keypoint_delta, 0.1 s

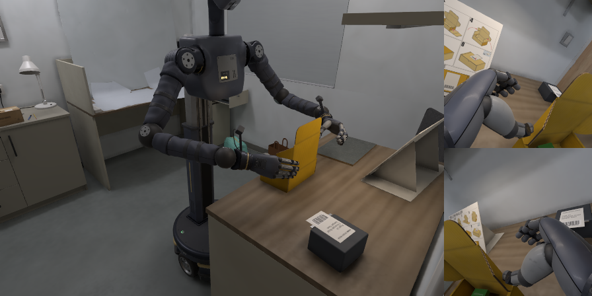R 224 460 837, 76 36 53, 62 -19 -76, 66, tips 15 6 124, 21 87 125, 4 87 125, -13 88 122, -27 86 110. L 453 458 1058, -55 36 -75, -74 19 64, 66, tips 15 -6 124, 21 -87 125, 4 -87 125, -12 -88 121, -28 -90 109. Base. Camera 1442, 0 43 90, 100 1 0

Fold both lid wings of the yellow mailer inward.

R502503514505492496493500509t500505500i500494500m500495500r500495500l499500499 L487503498502491495489500506t500495500i500505500m500505500r500505500l500504500 B500500500
